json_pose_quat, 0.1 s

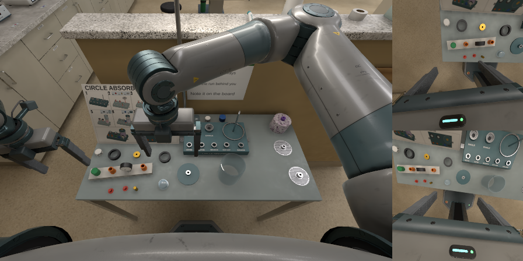R 355 73 313, 0 0 -100, 0 -100 0, 128. L 344 435 233, -3 -6 -100, 18 -98 5, 128. Base. Head 0 55. Camera 127 4 749, 57 0 -82, 0 -100 0
{"right": {"position": [0.355, 0.073, 0.313], "rotation": [0.001, 1.000, 0.000, -0.001], "gripper": 0.128}, "left": {"position": [0.344, 0.435, 0.233], "rotation": [0.026, 0.996, 0.090, -0.016], "gripper": 0.128}, "base": [0.000, 0.000, 0.000], "head": [0.002, 0.960]}

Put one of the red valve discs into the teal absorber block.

{"right": {"position": [0.355, 0.073, 0.314]}, "left": {"position": [0.342, 0.412, 0.205], "rotation": [0.035, 0.995, 0.094, -0.022]}}
